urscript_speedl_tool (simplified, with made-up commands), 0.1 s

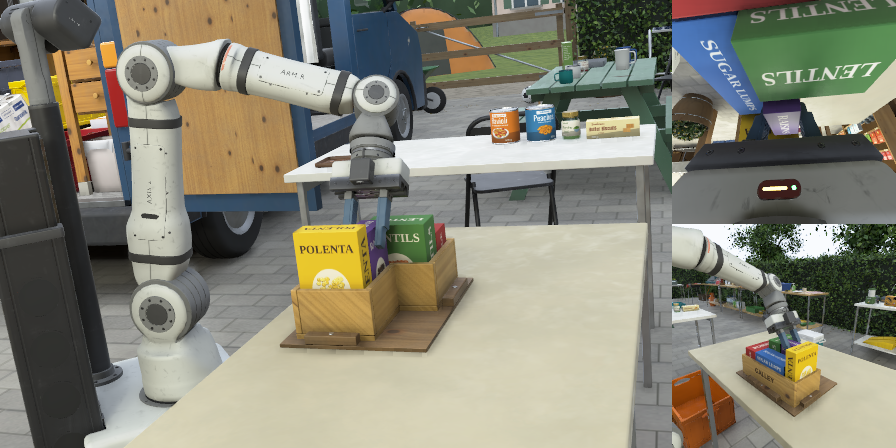R 4 313 1180, -20 83 -52, 93 0 -37, 37. Base. Camera 442, -3 23 97, 99 12 0

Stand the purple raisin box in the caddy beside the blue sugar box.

speedl(in_tool([0.001, 0.005, 0.009, -0.02, -0.09, 0.02]), a=5)
rq_move(134)
set_base([0.000, 0.000, 0.00])
